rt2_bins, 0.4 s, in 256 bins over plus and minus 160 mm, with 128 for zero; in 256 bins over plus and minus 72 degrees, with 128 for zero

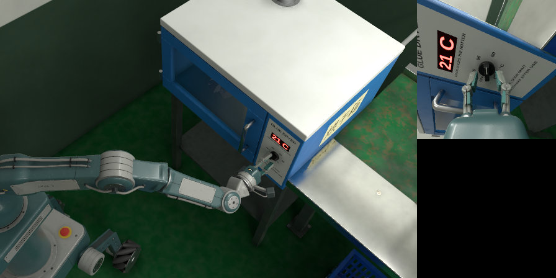R 560 -633 855, 96 -29 0, -12 -40 -91, 32. Base. Camera -207 -734 2117, 50 21 -84, 47 -88 6

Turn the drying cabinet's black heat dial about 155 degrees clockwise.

0 75 144 128 128 128 128 0 128 128 128
